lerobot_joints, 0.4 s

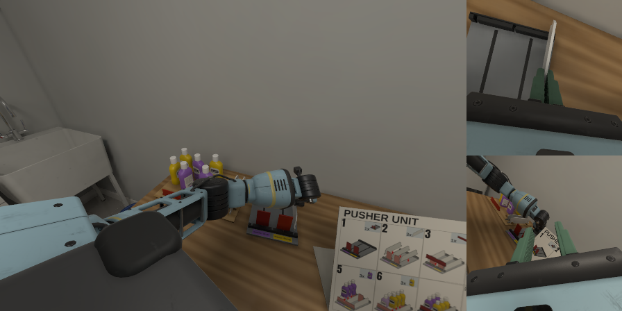R joints 17 50 6 138 -71 41 -79, 375 -177 1177, 41 91 1, 65 -30 70, 36. L joints 80 17 -73 59 -149 72 73, 695 208 895, 53 26 -81, 45 -89 0, 3. Torso joints 486. Base. Head 41 31. Camera 122 59 1432, 64 56 -52, 66 -75 0
{"right_j1.pos": 16.6, "right_j2.pos": 50.4, "right_j3.pos": 5.9, "right_j4.pos": 137.7, "right_j5.pos": -71.4, "right_j6.pos": 41.0, "right_j7.pos": -79.4, "right_grip.pos": 33, "left_j1.pos": 80.4, "left_j2.pos": 17.3, "left_j3.pos": -73.0, "left_j4.pos": 58.7, "left_j5.pos": -149.2, "left_j6.pos": 71.9, "left_j7.pos": 72.7, "left_grip.pos": 3, "t1.pos": 486.0, "forward.pos": 0.0, "left.pos": 0.0, "turn_left.pos": 0.0, "pan.pos": 41.4, "tilt.pos": 31.3}

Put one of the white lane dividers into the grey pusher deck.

{"right_j1.pos": 16.6, "right_j2.pos": 50.4, "right_j3.pos": 5.9, "right_j4.pos": 137.7, "right_j5.pos": -71.3, "right_j6.pos": 41.0, "right_j7.pos": -79.4, "right_grip.pos": 33, "left_j1.pos": 81.2, "left_j2.pos": 16.3, "left_j3.pos": -77.7, "left_j4.pos": 55.7, "left_j5.pos": -147.0, "left_j6.pos": 68.6, "left_j7.pos": 74.8, "left_grip.pos": 0, "t1.pos": 485.9, "forward.pos": -0.1, "left.pos": 0.1, "turn_left.pos": 0.0, "pan.pos": 41.3, "tilt.pos": 31.3}
